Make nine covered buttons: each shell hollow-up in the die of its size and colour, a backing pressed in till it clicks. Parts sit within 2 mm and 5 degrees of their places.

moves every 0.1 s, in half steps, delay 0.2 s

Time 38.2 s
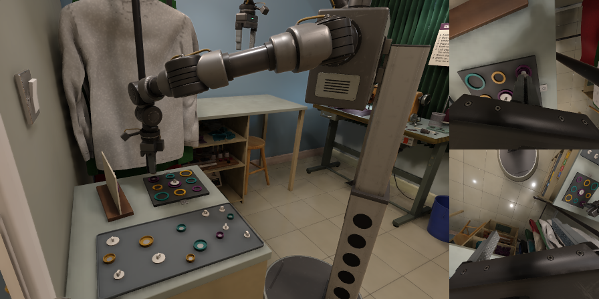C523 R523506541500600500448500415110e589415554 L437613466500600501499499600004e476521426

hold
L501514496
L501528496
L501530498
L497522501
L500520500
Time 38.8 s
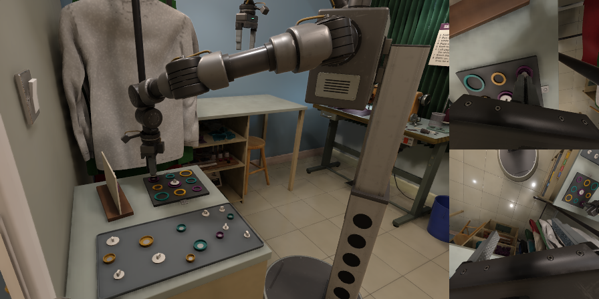C523 R523506541500600500448500415110e589415554 L437616466500600500499500600004e476523427

L502522501
L502524501
L502528501
L502532501
L502536501499500497500
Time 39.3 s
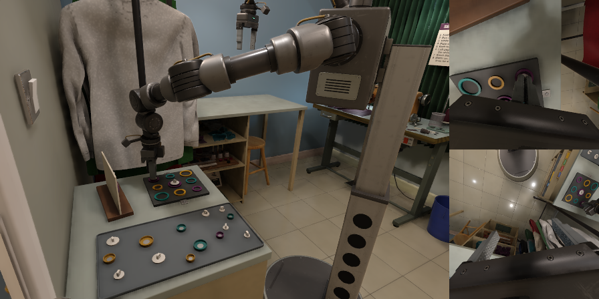C523 R524505541500600500448500415110e588415554 L437619466499600501498499600004e477524428

hold
hold
hold
hold
L501514498
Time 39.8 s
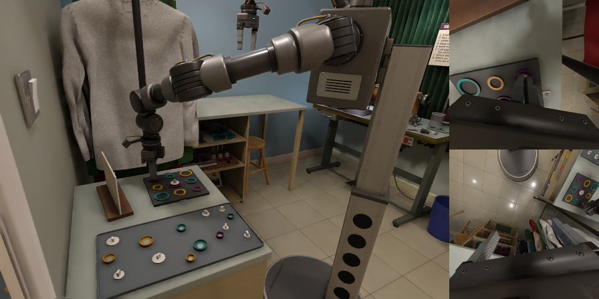C523 R524505541500600500448500415110e588415554 L437619466499600500498500600004e477525429

L501502498501500498510
L500500500
L500500500500500500500
hold
L503496497
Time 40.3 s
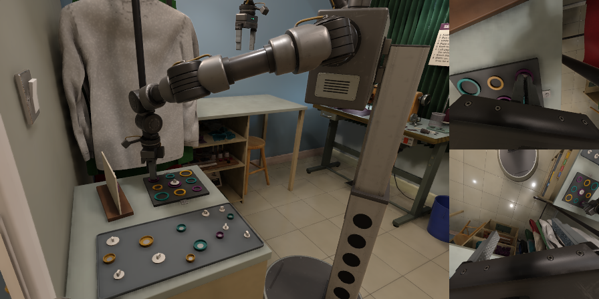C523 R522506541500600500448500415110e589415554 L436619466500600500498500600013e477524428

L500484500
L499472497500500500526
L508470486
L520476465
L531480444500502500500
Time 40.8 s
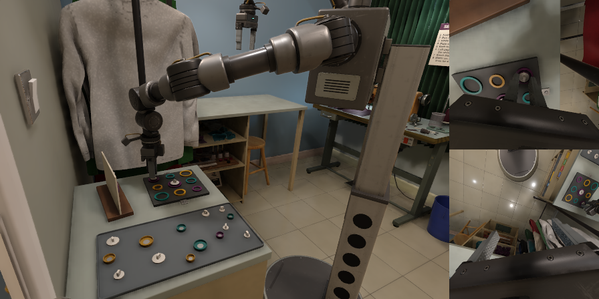C523 R522506541500600500448500415110e589415554 L437616465500600500498500600035e476522425

L540486426
L550492408500504500500
L554498403
L555498399501502498500
L556500397501502498500
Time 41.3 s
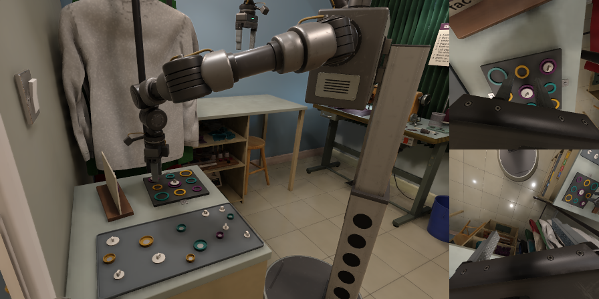C523 R523506541500600500448500415110e589415554 L446612448499600500500500600040e480519400

L556500397
L555500399500504500500
L555500399
L554504401
L550508406501502498500
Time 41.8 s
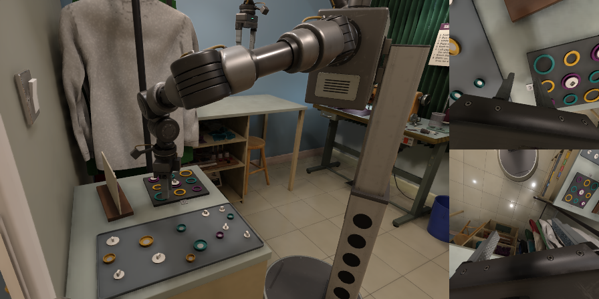C523 R523506541500600500448500415110e589415554 L459612424499600500502500600040e490516379

L546512417501504498500
L537518435
L525520454
L512514475
hold
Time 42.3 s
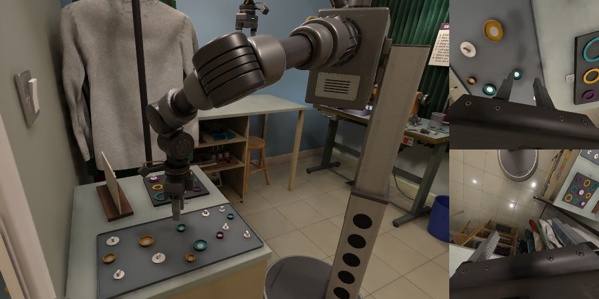C523 R523506541500600500448500415110e589415554 L472615400500600500505500600040e503510361

hold
hold
L501516503
L500530504
L501534503
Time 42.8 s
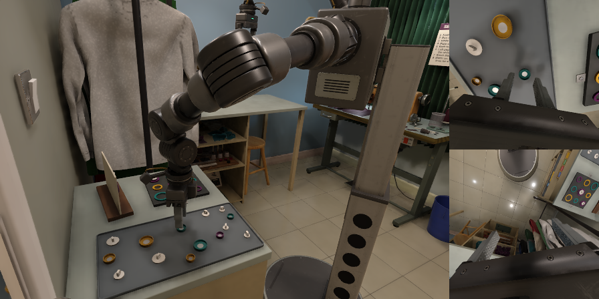C523 R522506541500600500448500415110e589415554 L473616398500600500505500600040e504509360

L499524502
L500512500
hold
hold
L500500500499502502483
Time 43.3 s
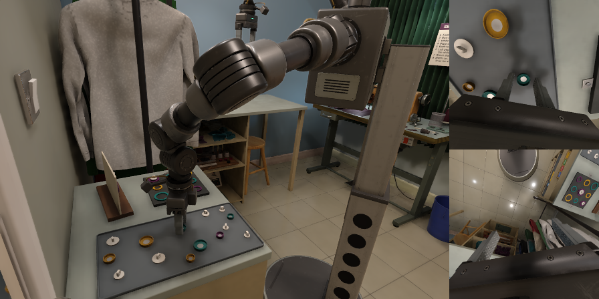C523 R522506541500600500448500415110e589415554 L472622399500600500505500600040e502513363

L500500500
L500500500500500500500
hold
L500496500
L502482501500500500495
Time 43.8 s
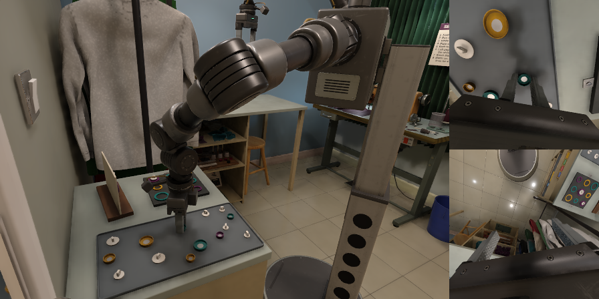C523 R523506541500600500448500415110e589415554 L473622399500600500505500600027e502513362

L501464503
L500454517
L499454534
L499464556e480496518
L498476575e467506534
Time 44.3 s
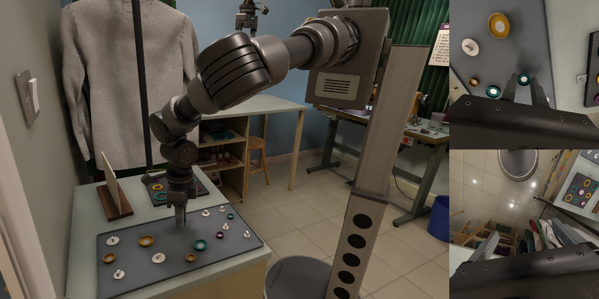C523 R523506541500600500448500415110e589415554 L473616400499600500505500600027e503510361

L499486590
L500494597
L500498603
L500500603
L500500603
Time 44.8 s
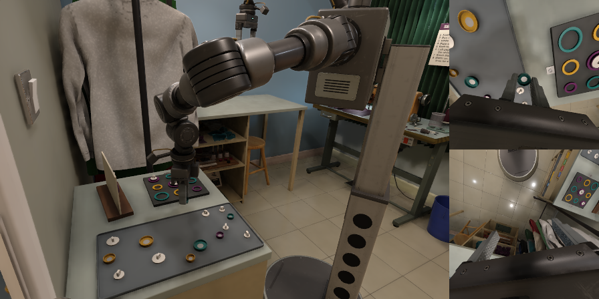C523 R522506541500600500448500415110e589415554 L472610419500600500505500600027e495513370

L498498603
L499500601e456510588
L499502599e458498589
L500506592e464500589
L501510584e472502586
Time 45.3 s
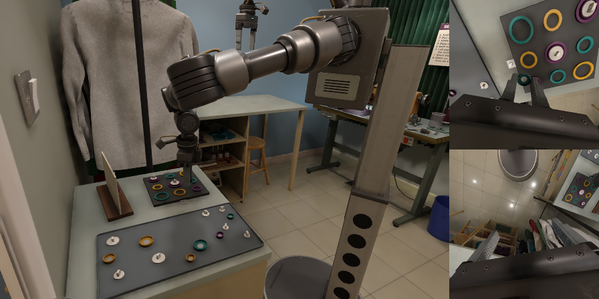C523 R523506541500600500448500415110e589415554 L472610445500600500505500600027e484519391

L502518565e482504568
L499518547
L499514523
hold
hold
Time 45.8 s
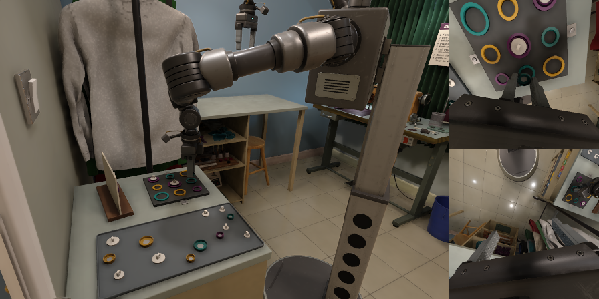C523 R523506541500600500448500415110e589415554 L472614465500600500505500600027e477520411

hold
L501516498
L501530498
L501532498
L500522500500500500510
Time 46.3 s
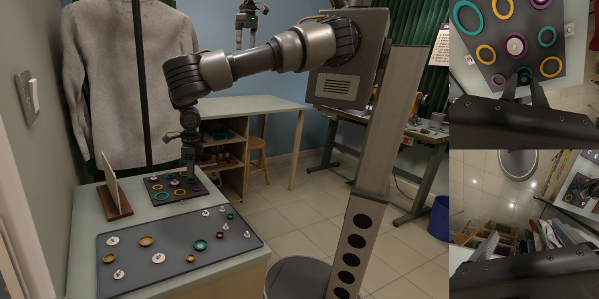C523 R523506541500600500448500415110e589415554 L472615465500600500505500600027e478521411

L500512500500500500508
hold
hold
L502496501
L500484500
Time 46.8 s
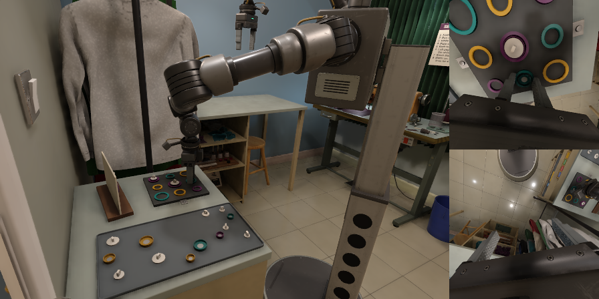C523 R523506541500600500448500415110e589415554 L472621465500600500505500600035e478524412

L501470498500500500483
L507466483500504500500
L514468465500508500500
L522476440500512500500
L527482420500514500500
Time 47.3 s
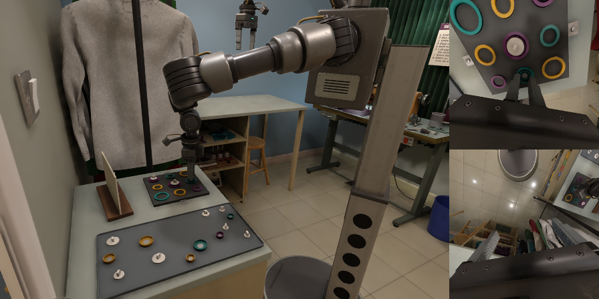C523 R522506541500600500448500415110e589415554 L473615463500600500507500600018e478520407

L532490403500514500500
L536496398500514500500
L539500393500514500500
L538502394500516500500
L535506402501516498500
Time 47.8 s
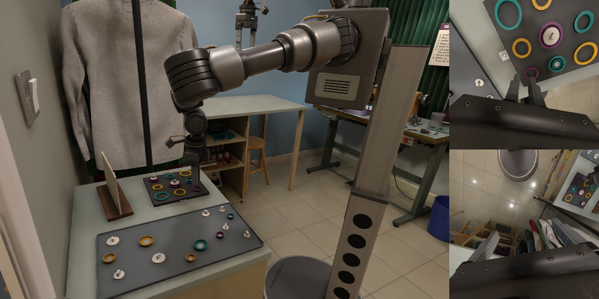C523 R522506541500600500448500415110e589415554 L481612441499600500519500598018e487515384

L531512411500514500500
L523518432500512500500
L517520451498510499500
L509514473
hold
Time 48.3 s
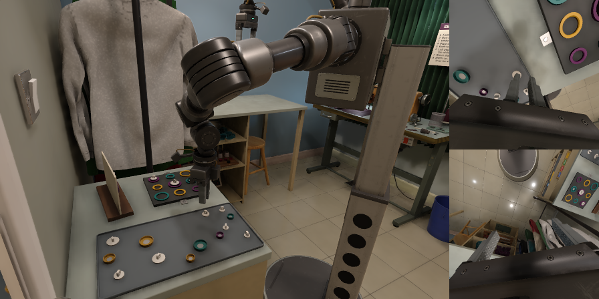C523 R523506541500600500448500415110e589415554 L488615419499600501531500595018e498512367

hold
hold
L501514503
L501530503
L501534503
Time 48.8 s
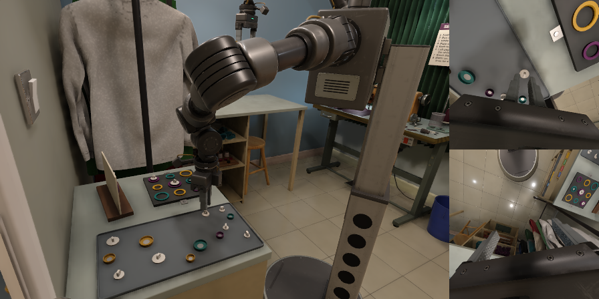C523 R523506541500600500448500415110e589415554 L489616416500600500532500595018e498512367

L499524502
L500512500
hold
hold
L500500500502500501482
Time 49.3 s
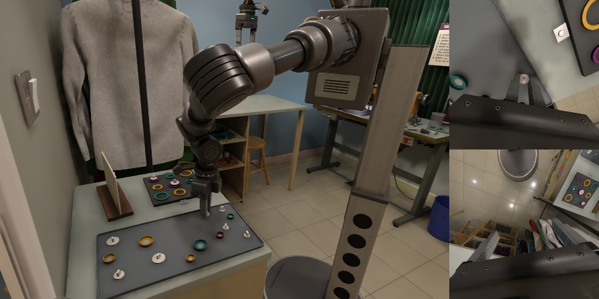C523 R522506541500600500448500415110e589415554 L489622417500600500532500595018e497515368

L500500500
L500500500500500500500
hold
hold
hold
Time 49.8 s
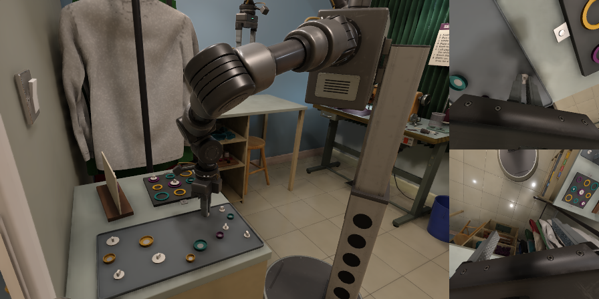C523 R523506541500600500448500415110e589415554 L489622416500600500532500595004e498515368

L500496500
L500480500
L499464504
L495454517e491480505
L490456537
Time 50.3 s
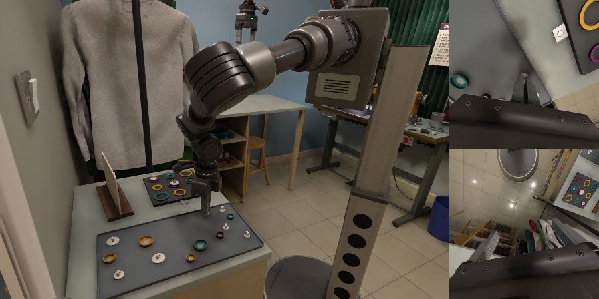C523 R522506541500600500448500415110e589415554 L489620417500600500532500595004e498514368

L480464561
L473476580
L467486594
L463494604
L463498608
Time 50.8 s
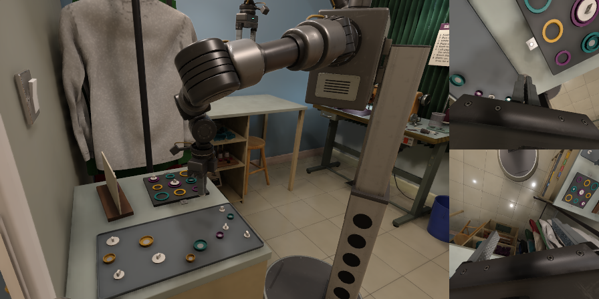C523 R523506541500600500448500415110e589415554 L483610433500600500532500595004e489513379

L463500608
L467504599e463510597
L470508587
L477512568
L484516550
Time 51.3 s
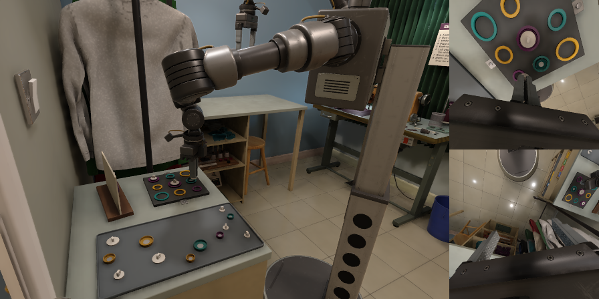C523 R523506541500600500448500415110e589415554 L475611457500600500532500595004e480517400

L492512525
L497504507
hold
hold
hold
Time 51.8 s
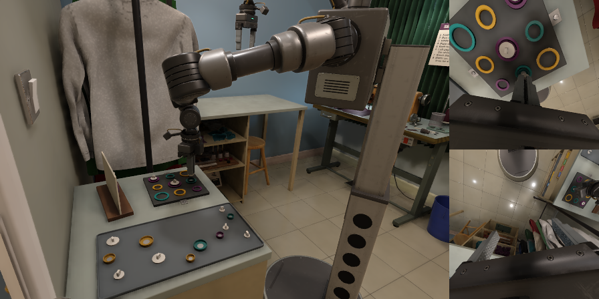C523 R522506541500600500448500415110e589415554 L472613466500600500532500595004e477519411

hold
L500514500
L501528498
L501530498
L500522500
L500518500
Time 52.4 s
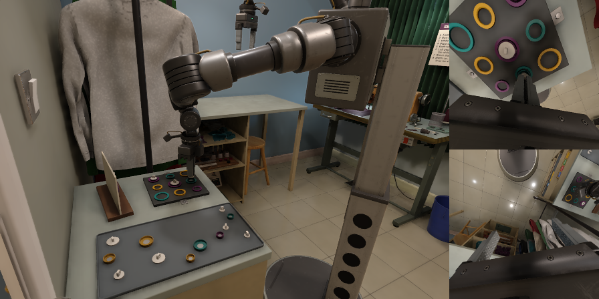C523 R523506541500600500448500415110e589415554 L472616465500600500532500595004e478521411

L500518500
L500518500
L500522500
L500526500
L500528500
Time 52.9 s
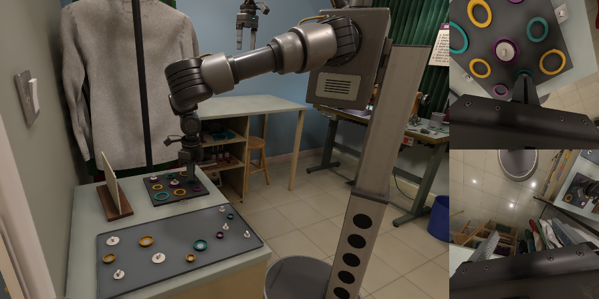C523 R523505541500600500448500415110e589415554 L472619465499600500532500595004e478523412

hold
hold
L500516500
L500504500501500498510
L500502500
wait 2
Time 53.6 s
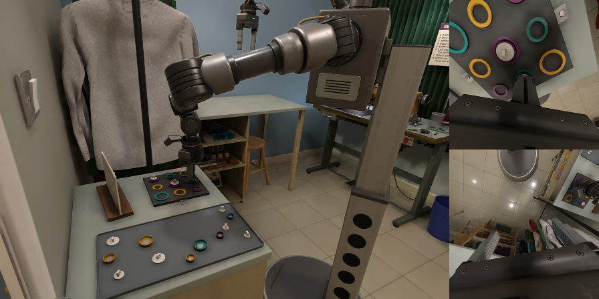C523 R523506541500600500448500415110e589415554 L472619465500600500532500595008e478523411

L503498499
L503486499
L501472498500500500520
L508468486500496500500
L521474470500494500500
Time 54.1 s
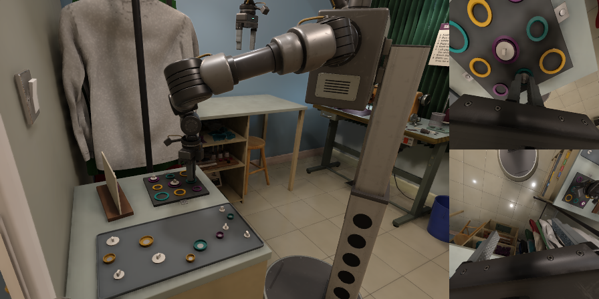C523 R523506541500600500448500415110e589415554 L472618465500600500532500595020e478521411

L538480448500490500500
L549486431500488500500
L557492417500486500500
L562496410500486500500e531486416
L566498406499486497500
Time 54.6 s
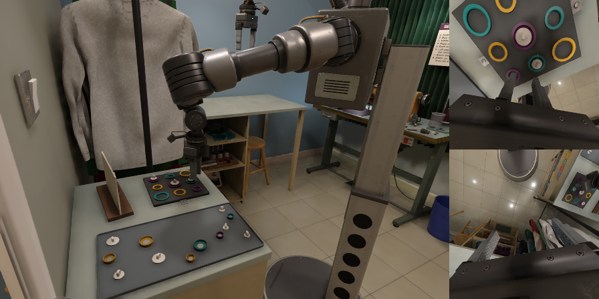C523 R523506541500600500448500415110e589415554 L479612456499600500526500597034e480519400

L567500408499486497500
L567502408500486500500
L565504407500486500500
L561508412500486500500
L554512425501486498500
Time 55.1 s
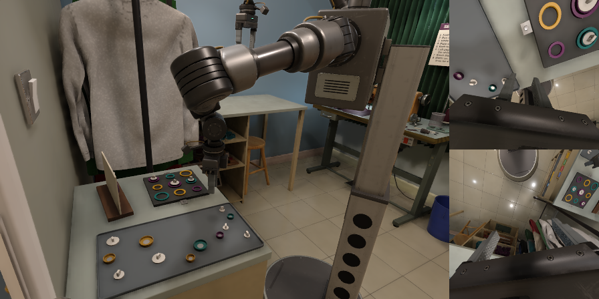C523 R523506541500600500448500415110e589415554 L495612432499600500514500599034e490516378

L541518441500488500500
L530520458500490500500
L515514478
L506506491
hold
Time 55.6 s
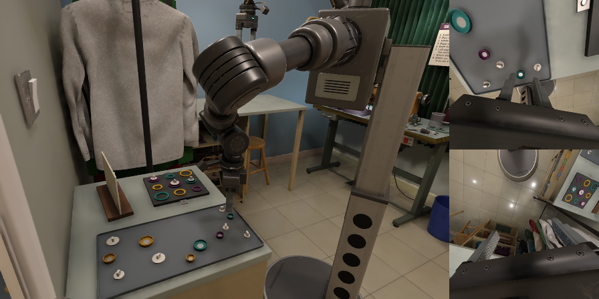C523 R523506541500600500448500415110e589415554 L508616414499600500502500600034e503512361

hold
L499516502
L499530502
L502532501
L500524500
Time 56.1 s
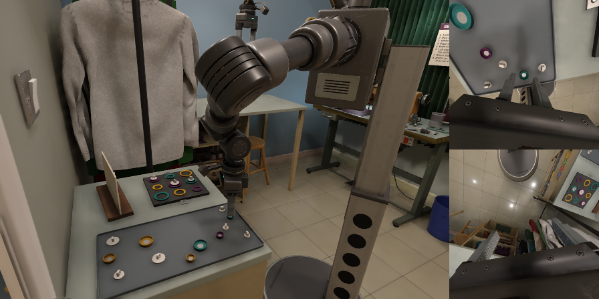C523 R523506541500600500448500415110e589415554 L508619413500600500502500600034e503513362

L500512500
L500504500
hold
L502500501500500500483
hold
hold
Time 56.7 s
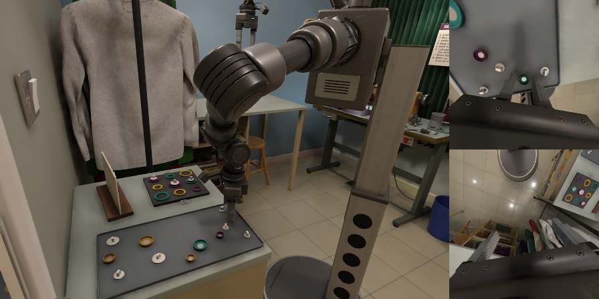C523 R523506541500600500448500415110e589415554 L508622413500600500502500600034e502515363

hold
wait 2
L499490502
L499472502
L493458506
L483454517
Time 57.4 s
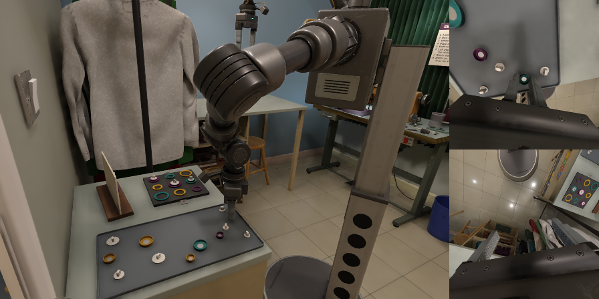C523 R523506541500600500448500415110e589415554 L508621414500600500502500600021e503514362

L467458534
L451468552e459498544
L440482564
L430490573
L426496578
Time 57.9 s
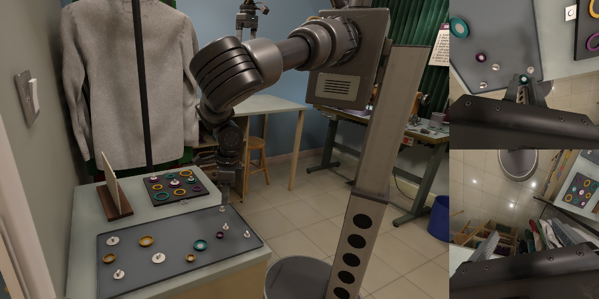C523 R523505541500600500448500415110e589415554 L502612420500600501502499600021e499512366

L424498577
L427500576
L426500578
L426500578
L425498580
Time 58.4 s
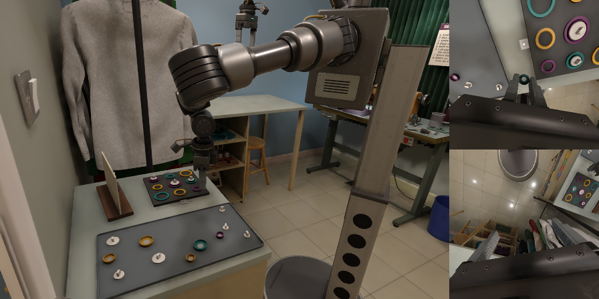C523 R523506541500600500448500415110e589415554 L483610439500600500502500600021e486515384

L424498577e468500586
L427500576
L427504574
L434508568
L445514558
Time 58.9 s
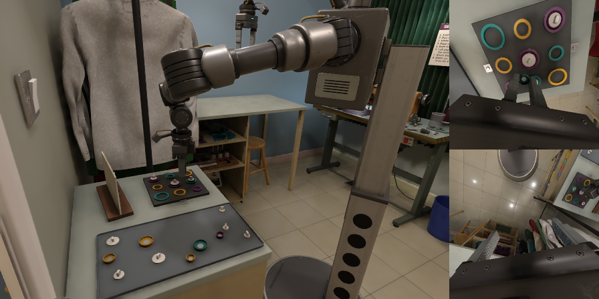C523 R522506541500600500448500415110e589415554 L464610459500600500502500600021e478517406

L459518544
L474518526
hold
hold
L501498498
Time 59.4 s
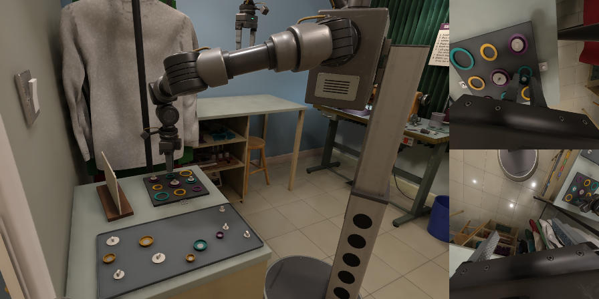C523 R522506541500600500448500415110e589415554 L451614473500600500502500600021e476519424

hold
L500508500
L500526500
L503534499
L503528499
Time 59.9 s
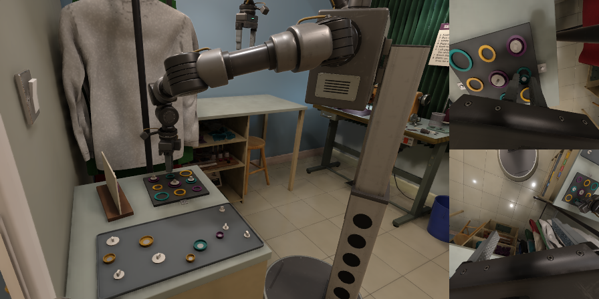C523 R523506541500600500448500415110e589415554 L451615473500600500502500600021e476521424

L500518500500500500510
L500506500500500500508
hold
hold
L500492500
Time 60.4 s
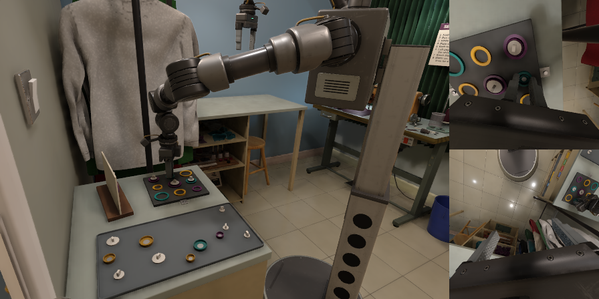C523 R523506541500600500448500415110e589415554 L451620473500600500502500600031e476523425

L500478500
L507466494500498500489
L518464481
L536472465500496500500
L550480451500492500500
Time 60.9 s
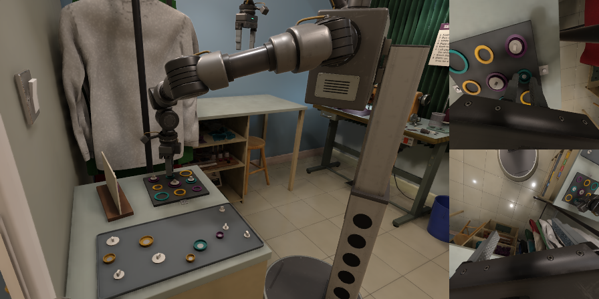C523 R522506541500600500448500415110e589415554 L452616472500600500501500600018e476520421

L564488437500492500500
L571494429500492500500e517488414
L576496423500492500500
L577498425501492498500
L578500423499492497500
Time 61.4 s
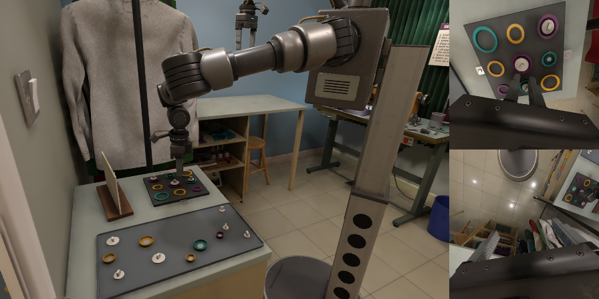C523 R522506541500600500448500415110e589415554 L466612457499600500495500600018e479517401

L578500423499492497500
L578500423500492500500
L577502425500492500500
L575506426500492500500
L567510434501492498500
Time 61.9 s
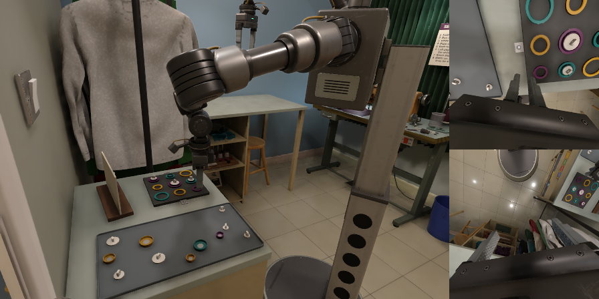C523 R522506541500600500448500415110e589415554 L486612437499600500488500599018e489516380

L556514445501492498500
L543520457498494499500
L528518472498496499500
hold
hold
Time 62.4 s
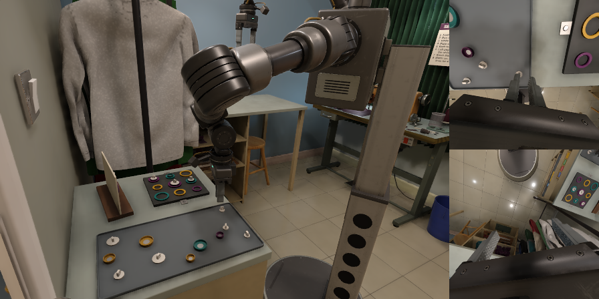C523 R523506541500600500448500415110e589415554 L500615423499600500482500598018e496516370

L499500502
hold
L500508500
L500524500
L499532502
